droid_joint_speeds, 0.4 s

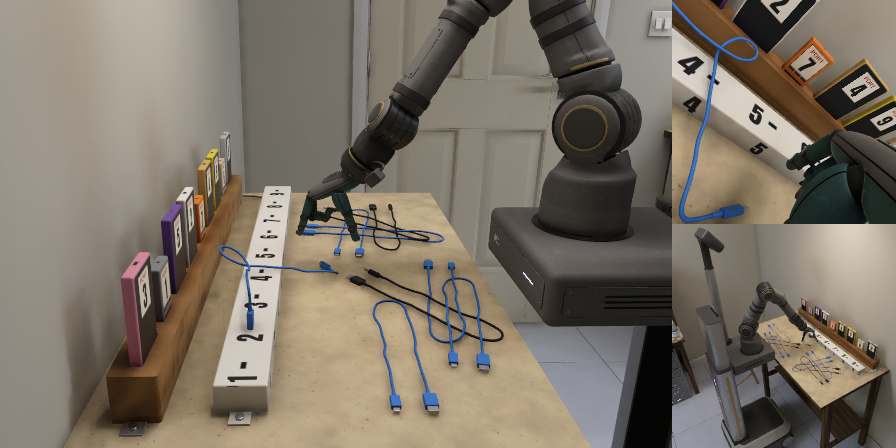R joints 42 21 33 132 67 -18 -68, 455 -83 885, -2 -5 -100, 95 -32 0, 60, tips 13 -11 103, 13 87 104, 6 36 62. Torso joints 563. Base. Camera 484 907 1243, -4 -94 -33, -100 4 1

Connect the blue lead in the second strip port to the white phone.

[0.21, 0.07, 0.11, 0.01, -0.55, 0.13, 0.22, 0.47, 0.001, 0.033, -0.012, 0.000, -0.034, -0.015, 0.000, 0.000, 0.000, 0.000, 0.000, 0.000, 0.000]
